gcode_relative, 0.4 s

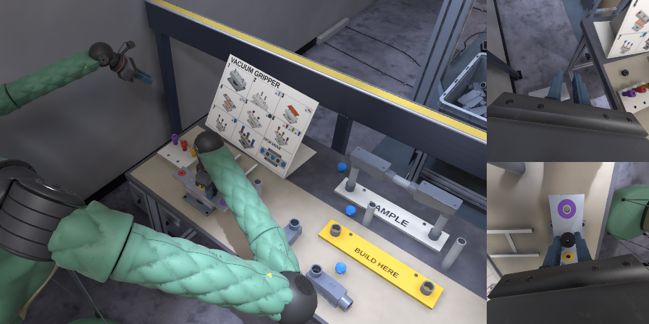R 585 -270 81, 0 0 -100, -100 -1 0, 26. L 898 221 158, 55 -45 -70, -62 -78 1, 19. Camera -143 -794 1153, 60 34 -72, 49 -87 0

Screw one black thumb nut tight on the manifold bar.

T1 G91 G1 X-0.1 Y0.1 Z1.0 A0.0 B0.0 C0.0 S35.8
T2 G91 G1 X0.0 Y-0.1 Z0.0
